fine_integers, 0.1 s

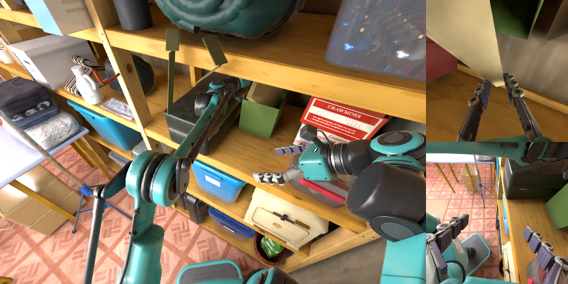R 317 -195 231, 50 55 -67, 66 -74 -11, 116. L 781 -311 291, 56 -83 5, 76 49 -43, 30. Camera 54 -11 619, 68 -8 -73, -12 -99 0
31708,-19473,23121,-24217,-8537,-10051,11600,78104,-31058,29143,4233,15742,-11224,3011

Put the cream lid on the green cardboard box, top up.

31691,-19456,23125,-24221,-8545,-10067,11599,77827,-30538,28737,3706,15811,-11726,2126
